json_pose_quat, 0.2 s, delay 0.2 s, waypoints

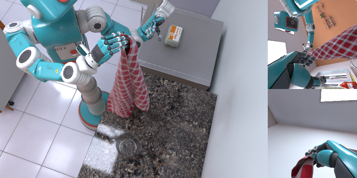R 300 200 1660, -30 95 -6, 16 11 98, 0, tips 9 37 80, 16 33 83, 3 27 82, -8 28 81, -18 30 72. L 164 364 1400, 97 -15 -18, 4 86 -51, 41, tips 10 -6 82, 14 -56 82, 2 -56 83, -8 -57 80, -18 -58 72. Camera 614 129 2122, -34 12 -93, 27 96 3
{"right": {"position": [0.300, 0.200, 1.660], "rotation": [0.165, 0.044, -0.727, -0.666], "gripper": 0.000, "thumb": [0.009, 0.037, 0.080], "index": [0.016, 0.033, 0.083], "middle": [0.003, 0.027, 0.082], "ring": [-0.008, 0.028, 0.081], "little": [-0.018, 0.030, 0.072]}, "left": {"position": [0.164, 0.364, 1.400], "rotation": [0.601, -0.150, 0.754, -0.219], "gripper": 0.041, "thumb": [0.010, -0.006, 0.082], "index": [0.014, -0.056, 0.082], "middle": [0.002, -0.056, 0.083], "ring": [-0.008, -0.057, 0.080], "little": [-0.018, -0.058, 0.072]}}

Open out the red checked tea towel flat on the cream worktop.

{"right": {"position": [0.298, 0.199, 1.659], "rotation": [0.166, 0.045, -0.726, -0.666], "thumb": [0.016, 0.066, 0.054], "index": [0.009, 0.009, 0.067], "middle": [0.005, 0.017, 0.074], "ring": [-0.008, 0.029, 0.081], "little": [-0.018, 0.031, 0.072]}, "left": {"position": [0.164, 0.363, 1.400], "rotation": [0.598, -0.147, 0.756, -0.222], "middle": [0.003, -0.057, 0.082], "ring": [-0.009, -0.056, 0.080]}}
